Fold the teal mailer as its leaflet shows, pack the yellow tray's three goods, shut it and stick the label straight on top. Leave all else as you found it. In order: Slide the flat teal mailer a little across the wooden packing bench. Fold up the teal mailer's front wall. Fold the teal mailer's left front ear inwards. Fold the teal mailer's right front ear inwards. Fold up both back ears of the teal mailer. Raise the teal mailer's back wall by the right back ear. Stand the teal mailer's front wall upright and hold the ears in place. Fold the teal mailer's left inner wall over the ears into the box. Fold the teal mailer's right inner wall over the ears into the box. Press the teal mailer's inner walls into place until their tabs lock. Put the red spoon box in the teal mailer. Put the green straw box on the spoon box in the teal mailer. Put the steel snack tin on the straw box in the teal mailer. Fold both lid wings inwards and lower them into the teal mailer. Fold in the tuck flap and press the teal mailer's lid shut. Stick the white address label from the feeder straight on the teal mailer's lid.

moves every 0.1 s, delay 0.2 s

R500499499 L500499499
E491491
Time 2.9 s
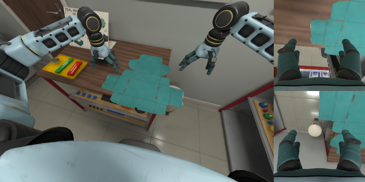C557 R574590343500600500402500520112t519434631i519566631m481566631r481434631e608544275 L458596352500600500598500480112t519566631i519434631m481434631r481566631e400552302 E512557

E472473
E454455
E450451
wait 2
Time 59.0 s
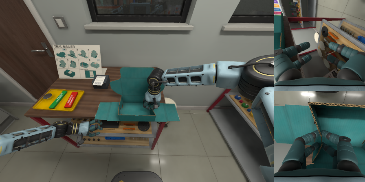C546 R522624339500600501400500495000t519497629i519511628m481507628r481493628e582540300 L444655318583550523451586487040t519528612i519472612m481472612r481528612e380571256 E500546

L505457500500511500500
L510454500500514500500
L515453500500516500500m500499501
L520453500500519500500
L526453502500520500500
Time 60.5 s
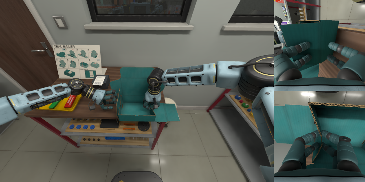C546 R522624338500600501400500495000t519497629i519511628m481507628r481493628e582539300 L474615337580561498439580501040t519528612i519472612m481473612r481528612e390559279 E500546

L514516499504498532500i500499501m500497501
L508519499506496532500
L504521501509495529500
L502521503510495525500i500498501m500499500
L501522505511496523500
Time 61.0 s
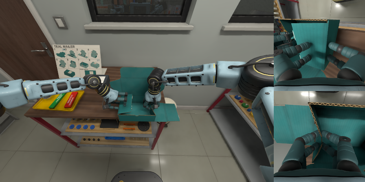C546 R522624339500600501400500495000t519498629i519511628m481507628r481493628e582539300 L480621337549587502413549501039t519528612i519473612m481472612r481528612e400547289 E500546

L500521506511497522500i500498501e534480518
L500519506511497522500e536482517
L500517506512498521500e535489516
L501515506512498520500e530498514
L501513505511499518500i500498502e519519512
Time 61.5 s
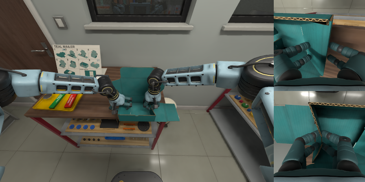C546 R522624339499600501400500495000t519498629i519511628m481507628r481493628e582540300 L480629339520596517402520501039t519528612i519472612m481472612r481528612e412540296 E500546

L501509504508499513500e509523508
Le502520504
hold
L500501501501500501500
hold
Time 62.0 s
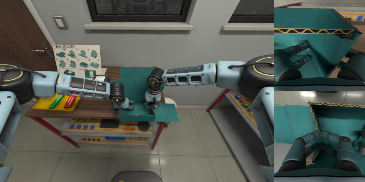C546 R522623339499600501400499495000t519498629i519511628m481507628r481493628e582539300 L480632341501596529400501501041t519528612i519471613m481472612r481528612e416545299 E500546

hold
L499502500m500503497r500497497
L498504501
L497504501r500500501
L497503501m500504499r500501501
L496502501m500504499
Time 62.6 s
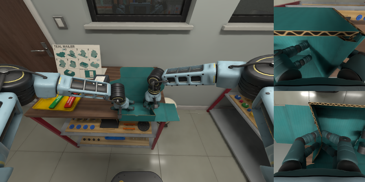C546 R522623339499600501400499495000t519498629i519511628m481507628r481493628e582539300 L479633341501596529400500501041t519528612i519471613m481474610r481526611e416546299 E500546

L496502500m500505500
L495502500m500505500
L495501500t500499500i500501500m500501500r500499500e493508498
L495501500t500493497i500511496m500508495r500490496e493510498
L495500500t500487493i500521489m500516488r500481489e491510497
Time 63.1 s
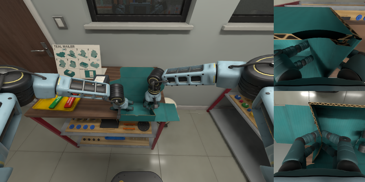C546 R522623338499600501400499495000t519498629i519511628m481507628r481493628e582539300 L478633341501596529400500501041t519528612i519470614m481479610r481527612e415546298 E500546

L495500500t500485491i500524485m500520484r500478486
L495500500t500491495i500517489m500515489r500486491
Lt500496498i500513492m500512492
L497499499i500509495m500509494r500491494
Li500505498m500507496r500492496
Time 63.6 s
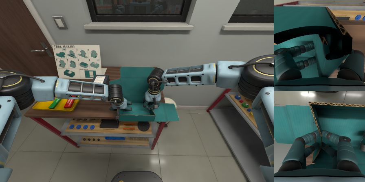C546 R522624338499600501400499495000t519498629i519512628m481507628r481493628e582539300 L476634341500596529400500501012t519515606i519486607m481489603r481514606e412549297 E500546

Lr500493496
L499500500
L500502500i500505496m500507494
L500504500
L500505500
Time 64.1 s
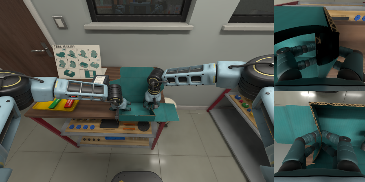C546 R522624338499600501400499495000t519498629i519512628m481507628r481493627e582539300 L476634341500596529400500501010t519514606i519488608m481490604r481513606e412549297 E500546

L500504500
Li500504497m500506495r500493495
Lm500506496
hold
Li500504498
Lt500498498
Rt500498500i500488495m500489495r500510496
Rt500483505i500504503m500505504r500494504
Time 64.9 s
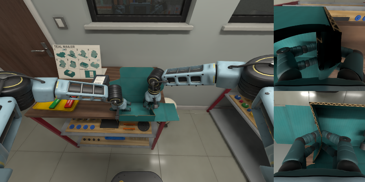C546 R522624339499600501400499495000t519498629i519512628m481507628r481493628e582539300 L476635341500596529400500501010t519514606i519488607m481490603r481513605e412550297 E500546

Rt500464507i500529508m500532509r500467509
Rt500449502i500546505m500548505r500452505
Rt500454496i500546500m500549499r500451499
Ri500533496m500534495r500466495
R500500499t500488497r500482496 Lm500505497
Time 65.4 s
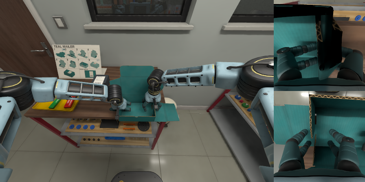C546 R522625338499600500400499495086t519446634i519548635m481548635r481452635e582540300 L476635341500596529400500501009t519514606i519488607m481490603r481513605e412550297 E500546

Ri500508498 Li500503498
hold
hold
L499504499501500501500t500499499i500502499m500503498r500496498
L499505499501500502500t500499500i500501500m500500499r500501500
L498506499502500504500t500502500i500498500m500498500r500502500
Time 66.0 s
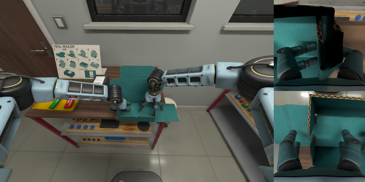C546 R522625338499600500400499495112t519434631i519566631m481566631r481434631e582540300 L476635341500596529400500501009t519514606i519489607m481490603r481513605e412550297 E500546

L497507500502500506500t500505500i500496500m500496500r500504500
L496508500502500507500i500496500
L495510500502500508500t500502500e511508505
L495511501503500507500i500498500e508512504
L496513501503500506500e506513503
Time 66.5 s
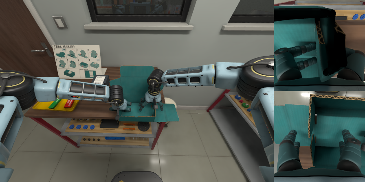C546 R522625338499600500400499495112t519434631i519566631m481566631r481434631e582540300 L475635341495595529400494501018t519519607i519485607m481486603r481517605e415550298 E500546

Le503513502
L497513501503500502500
L500507501503500496500
L501503500501500491500i500498503
L502502500501500489500
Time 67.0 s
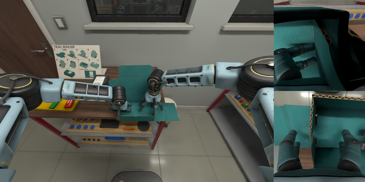C546 R522625339499600500400499495112t519434631i519566631m481566631r481434631e581540301 L474636342489595530401488501018t519519607i519484605m481486603r481517605e415553299 E500546

L503502499501500490500
Li500497503
Li500497503
Li500497503
hold
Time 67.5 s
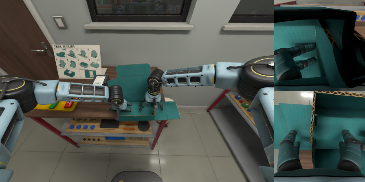C546 R522625338499600500400499495112t519434631i519566631m481566631r481434631e582540300 L476636341499596529400499501018t519519607i519484606m481486603r481517605e412553297 E500546

Li500497503
hold
R500495499t500512500i500488500m500488500r500512500 L500502500t500497502i500502503m500500506r500498504
R501487498499500501500 L500501500
R506476496498501502500t500510499i500489499m500489499r500511499 L499499500501501499500t500497502i500503502m500501505r500503503
R512466491496502503500t500510499i500490499m500490499r500510499 L498498501500501499500t500501500i500504501m500503502
R521465484495503504500t500511498i500489499m500489499r500511499 L498497501t500501500i500504501m500504501
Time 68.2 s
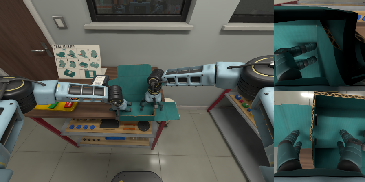C546 R522623338499600500400499495095t519445632i519556632m481556632r481444632e583539299 L476636341499596529400499501014t519516609i519486608m481485608r481517608e411553296 E500546

R531473477495503505500t500512491i500488492m500488492r500512492 L498497501i500504501m500505500
R539483471494503505500t500515485i500486487m500486487r500514487 L498497500500501500500i500505500m500505500
R545491467494503505500t500515484i500484483m500484483r500516483 L499498499i500505500m500500499
R546495466494503504500t500504499i500491498m500491498r500509498 Li500501500m500501499r500499500
R547497465494503504500t500501498i500497496m500497496r500503496 L500500499t500493495i500507494m500508494r500491495
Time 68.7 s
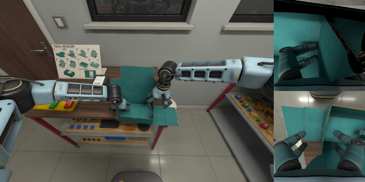C546 R532612331493600494400493499056t519465620i519537622m481537622r481463622e598536290 L475635341500596529400500502010t519518610i519492609m481490610r481520609e410553296 E500546

R544502465496503506500t500503498i500497499m500497499r500503499 L500501499t500488491i500513487m500515488r500484489
R541510465498505509500t500512493i500486493m500486493r500514493 L500502499t500486489i500517483m500517484r500482485
R534522465501506513500t500501498i500500498m500500498r500500498 L500502499t500488491i500514486m500514488r500486489
R526534467505508517500t500504497i500492495m500492495r500508495 L500503499501500499500i500512490m500512490r500487491
R518543469508509519500t500496500i500506499m500505499r500494499 L500504500
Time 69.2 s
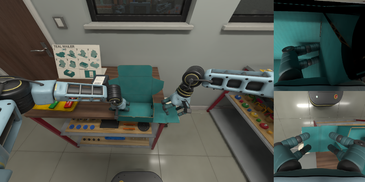C546 R549613318483598490401484504033t519476613i519524615m481525615r481476615e617541273 L475635341500596529400499502002t519515607i519496606m481495606r481514605e410553296 E500546

R513547471510510521500t500503498i500497498m500497498r500503498 L500505500502500499500
R510549475510510522500t500497500i500504499m500504499r500496499 L499506500
R507551481509510524500
R504553488508509525500
R502554494507508526500e500516491 L499505500501500500500
